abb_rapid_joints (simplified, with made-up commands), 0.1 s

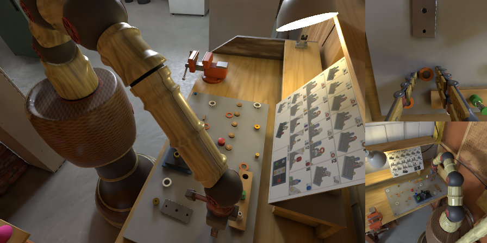R joints 62 48 29 62 0 41 -22, 356 -620 822, 0 0 -100, 64 77 0, 44. Torso joints 294. Base. Camera 244 -775 1522, 17 65 -74, 94 -34 -8
MoveAbsJ [62.3,47.5,29.3,61.8,0.0,41.4,-22.4], v10, fine, tool0;
g_MoveTo 44.1;
Set_torso [293.8];
Set_base [0.0,0.0,0.0];

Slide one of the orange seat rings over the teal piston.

MoveAbsJ [62.3,48.0,29.5,61.7,0.0,40.6,-22.4], v60, fine, tool0;
Set_base [0.1,-0.1,0.0];
